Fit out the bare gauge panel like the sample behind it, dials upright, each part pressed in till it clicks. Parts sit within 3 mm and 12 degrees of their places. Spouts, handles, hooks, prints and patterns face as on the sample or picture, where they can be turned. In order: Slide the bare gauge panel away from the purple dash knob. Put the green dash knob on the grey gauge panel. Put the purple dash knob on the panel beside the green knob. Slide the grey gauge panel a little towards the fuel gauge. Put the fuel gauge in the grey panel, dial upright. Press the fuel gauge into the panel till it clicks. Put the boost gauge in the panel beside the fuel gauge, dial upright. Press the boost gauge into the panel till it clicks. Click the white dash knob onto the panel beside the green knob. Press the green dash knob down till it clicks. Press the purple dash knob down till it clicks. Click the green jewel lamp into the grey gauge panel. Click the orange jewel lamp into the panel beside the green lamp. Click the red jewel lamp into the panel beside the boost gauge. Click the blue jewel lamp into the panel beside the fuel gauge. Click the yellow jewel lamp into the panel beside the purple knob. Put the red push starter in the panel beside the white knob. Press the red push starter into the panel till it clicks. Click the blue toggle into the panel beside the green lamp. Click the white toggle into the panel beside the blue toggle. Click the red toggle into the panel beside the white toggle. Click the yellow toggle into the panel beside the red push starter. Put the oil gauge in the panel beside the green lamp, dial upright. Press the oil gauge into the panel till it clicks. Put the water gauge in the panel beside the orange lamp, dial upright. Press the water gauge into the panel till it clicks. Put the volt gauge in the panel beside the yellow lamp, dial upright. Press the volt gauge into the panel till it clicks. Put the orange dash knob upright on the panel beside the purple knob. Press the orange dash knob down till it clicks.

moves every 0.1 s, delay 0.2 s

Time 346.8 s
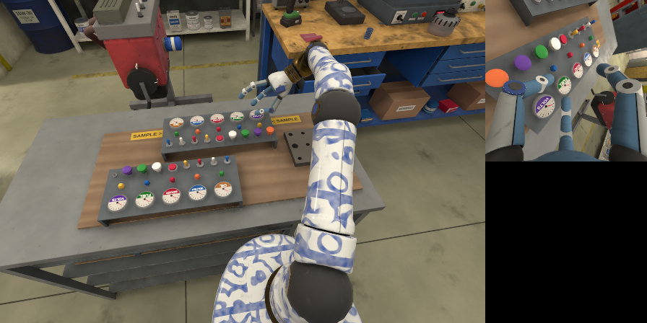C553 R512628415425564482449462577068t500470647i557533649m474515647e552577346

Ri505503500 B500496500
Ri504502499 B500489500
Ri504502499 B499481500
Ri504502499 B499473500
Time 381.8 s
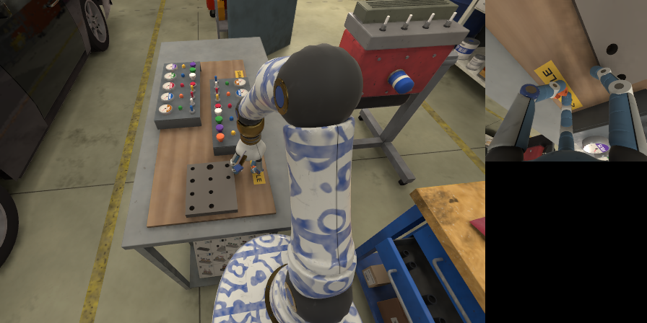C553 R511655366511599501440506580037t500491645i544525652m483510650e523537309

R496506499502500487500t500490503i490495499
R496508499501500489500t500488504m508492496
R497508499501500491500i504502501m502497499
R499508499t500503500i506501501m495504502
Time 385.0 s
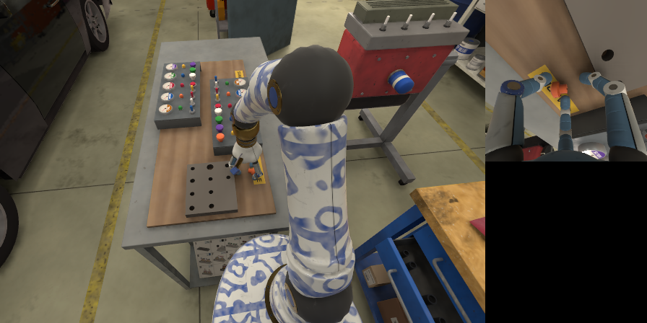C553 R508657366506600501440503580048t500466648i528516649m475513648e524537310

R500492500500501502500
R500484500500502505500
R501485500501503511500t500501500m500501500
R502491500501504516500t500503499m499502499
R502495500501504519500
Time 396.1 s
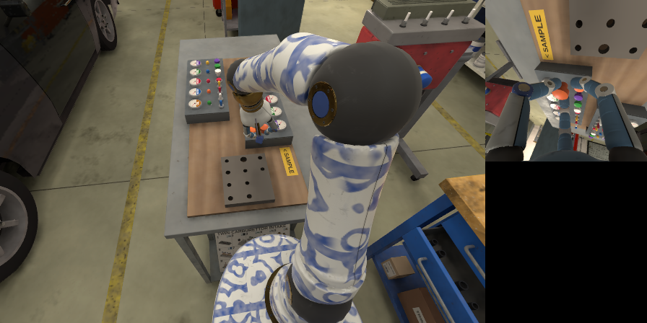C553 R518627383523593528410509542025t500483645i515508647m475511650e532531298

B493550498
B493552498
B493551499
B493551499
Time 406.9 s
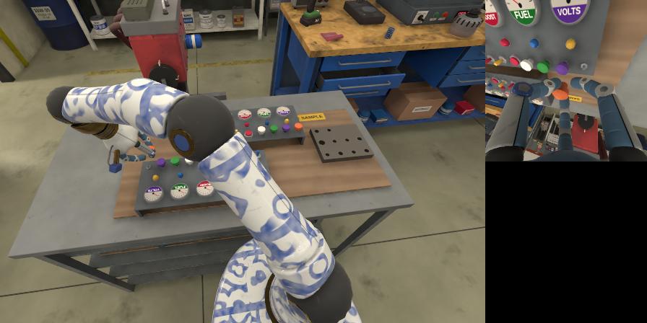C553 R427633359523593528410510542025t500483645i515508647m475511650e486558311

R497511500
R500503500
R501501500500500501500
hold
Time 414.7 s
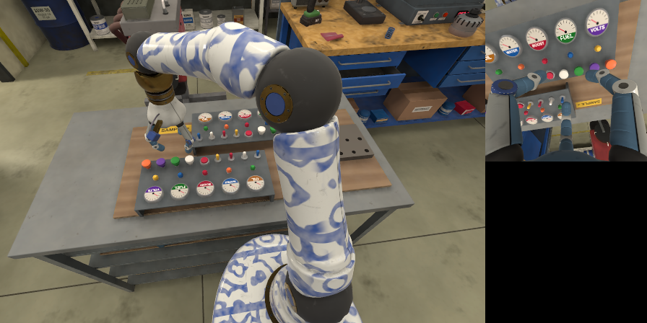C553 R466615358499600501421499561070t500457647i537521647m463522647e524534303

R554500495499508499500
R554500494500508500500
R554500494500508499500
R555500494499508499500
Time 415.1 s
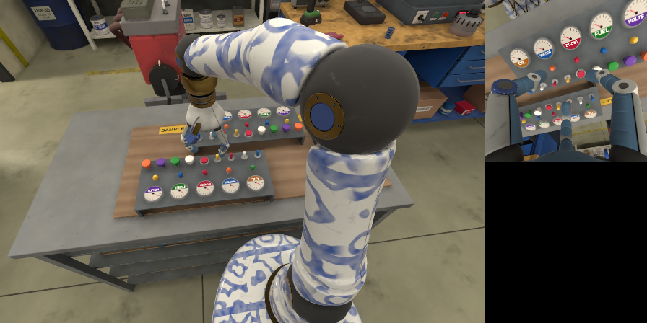C553 R490615356499600500428499570070t500457647i537521647m463522647e532528290

R554500495499508499500
R554500495500508499500
R553499495500507499500
R554500495500507499500
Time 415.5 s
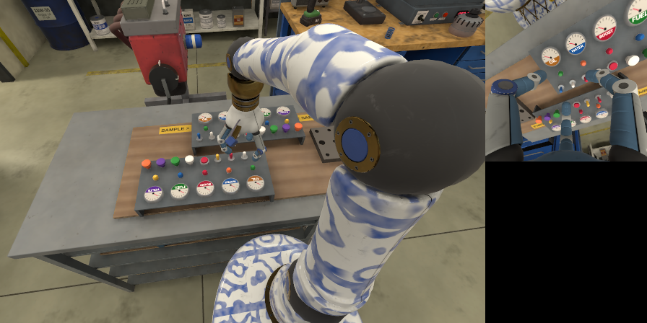C553 R513615354499600500437499578070t500457647i537521647m463522647e535526280

R555500495499508499500
R554501494499508499500
R552502495500507499500
R546503496500507499500
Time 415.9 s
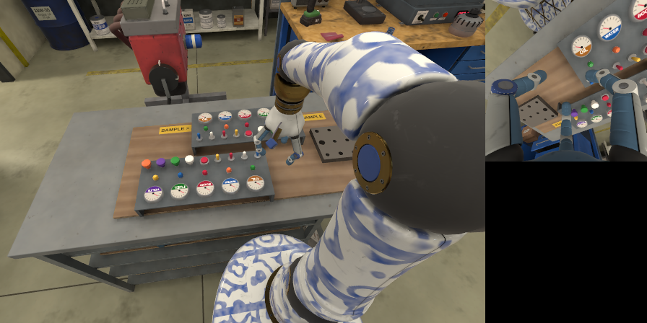C553 R537615352499600500446500584070t500457647i537521647m463522647e537525275

R538504497500506499500
R523504498
R509502499
hold
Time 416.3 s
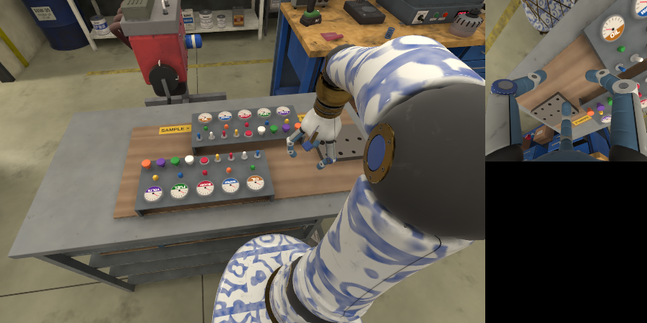C553 R553617350499600500453500588070t500457647i537521647m463522647e538525275

hold
hold
hold
hold
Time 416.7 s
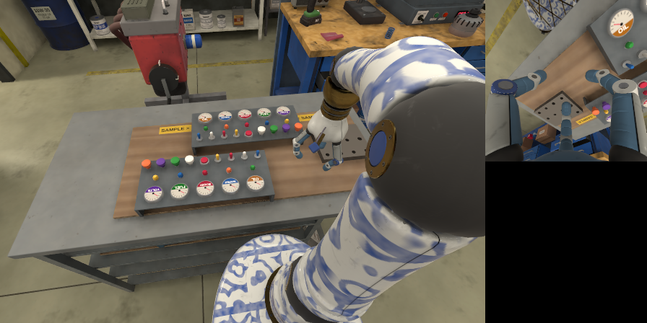C553 R554617350500600500453500588070t500457647i537521647m463522647e539525275

hold
hold
hold
hold
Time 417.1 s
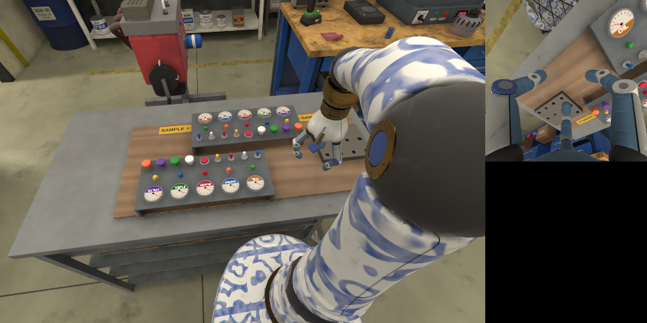C553 R553617350500600500453500588070t500457647i537521647m463522647e539525275

hold
hold
hold
hold
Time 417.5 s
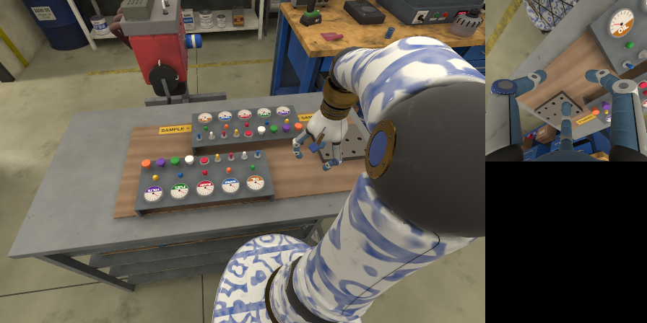C553 R553617350500600500453500588070t500457647i537521647m463522647e539525275

done
